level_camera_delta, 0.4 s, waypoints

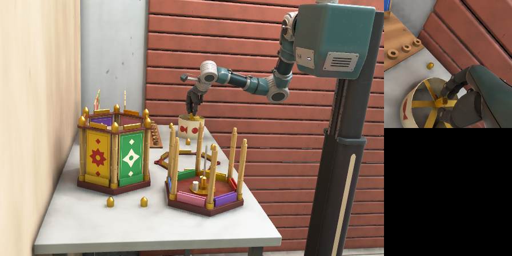R 32 408 1662, 1 100 1, -38 -1 92, 20, tips 15 29 125, 24 62 126, 6 65 126, -10 40 66, -22 39 60. Base. Camera 514, 2 28 96, 100 -7 0

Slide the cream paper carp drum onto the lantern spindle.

R500510500500500500480t500508500i500490500m500491500r500500499l500500500 B500500500
